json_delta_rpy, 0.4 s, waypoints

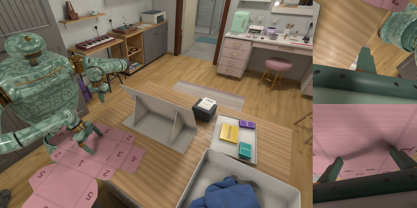R 571 -30 18, 39 23 -89, -51 86 0, 110. L 409 173 108, -1 0 -100, -94 -35 1, 0. Base. Camera 1172 -288 727, -47 63 -62, 81 58 -2

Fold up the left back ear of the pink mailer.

{"right": {"position": {"x": -57.3, "y": -25.5, "z": -9.4}, "rotation": {"roll": -0.6, "pitch": 1.6, "yaw": 14.1}}, "left": {"position": {"x": 0.5, "y": -0.2, "z": -0.1}, "rotation": {"roll": 0.1, "pitch": 0.0, "yaw": 0.0}}}
